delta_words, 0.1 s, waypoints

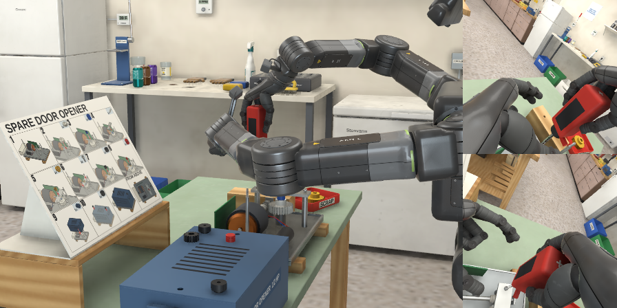R 68 327 1773, -2 100 -3, -77 0 63, 36, tips 15 21 124, 24 72 125, 6 72 125, -10 43 56, -22 42 50. L 24 351 1718, 59 37 71, 77 0 -64, 83, tips 15 2 124, 24 -96 126, 6 -96 126, -10 -41 66, -21 -39 59. Base. Camera 630, 0 22 98, 100 0 0

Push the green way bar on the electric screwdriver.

R down 6 tipaway 0 close 15t504535488i497483495m500482494r500499500l501499501 L away 1 tipaway 0 open 1t500500500i500501500m500499500r500500498l500501499 B500500500
